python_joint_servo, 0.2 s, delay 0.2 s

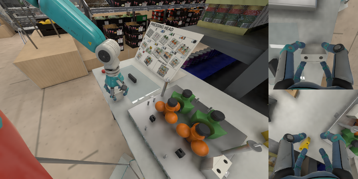R joints 42 70 -55 115 74 -82 1, 382 -339 1014, -1 1 -100, 63 78 0, 54, tips 0 -34 123, 34 0 123, 0 34 123, -34 0 123. L joints 66 52 -107 101 -113 48 -88, 372 272 869, 0 0 -100, -94 -33 0, 62, tips 0 38 123, 37 0 124, 0 -38 123, -37 0 123. Torso joints 621. Base. Head 30 46. Camera 146 40 1216, 60 35 -72, 50 -87 0
right.servo_j([0.739, 1.221, -0.968, 2.006, 1.296, -1.428, 0.017])
right.gripper.move(0.054)
right.move_thumb(0.000, -0.034, 0.123)
right.move_index(0.034, 0.000, 0.123)
right.move_middle(0.000, 0.034, 0.123)
right.move_ring(-0.034, 0.000, 0.123)
left.servo_j([1.146, 0.911, -1.870, 1.764, -1.965, 0.842, -1.541])
left.gripper.move(0.062)
left.move_thumb(0.000, 0.038, 0.123)
left.move_index(0.037, 0.000, 0.124)
left.move_middle(0.000, -0.038, 0.123)
left.move_ring(-0.037, 0.000, 0.123)
torso.move(0.621)
base.move(0.000, 0.000, 0.000)
head.move(0.521, 0.802)

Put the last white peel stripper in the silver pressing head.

right.gripper.move(0.053)
right.move_thumb(0.000, -0.033, 0.123)
right.move_index(0.033, 0.000, 0.123)
right.move_middle(0.000, 0.033, 0.123)
right.move_ring(-0.033, 0.000, 0.123)
left.servo_j([1.146, 0.912, -1.870, 1.766, -1.966, 0.842, -1.539])
left.gripper.move(0.038)
left.move_thumb(0.000, 0.024, 0.123)
left.move_index(0.024, 0.000, 0.124)
left.move_middle(0.000, -0.025, 0.123)
left.move_ring(-0.025, 0.000, 0.123)
